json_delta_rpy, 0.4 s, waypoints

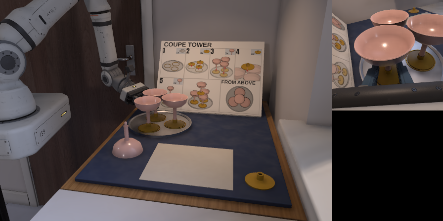R 466 234 61, 78 -47 -42, -52 -86 0, 36. Camera 582 -761 422, -6 93 -35, 100 6 -2

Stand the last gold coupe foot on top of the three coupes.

{"arm": {"position": {"x": -62.8, "y": 30.8, "z": 32.5}, "rotation": {"roll": 2.0, "pitch": 3.5, "yaw": 0.1}, "grip": 0.36}}
